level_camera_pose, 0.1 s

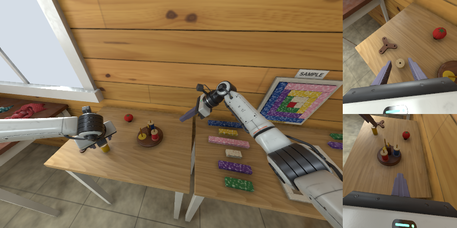R 60 425 465, -62 76 17, 26 0 96, 0. L -338 465 346, -38 84 39, 72 0 70, 60. Base. Camera 544, 0 64 77, 100 0 0
R515606366438576517526500596000 L415616337462584539572500570060 B500500500

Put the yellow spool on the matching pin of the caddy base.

L415623337462584539572500569050
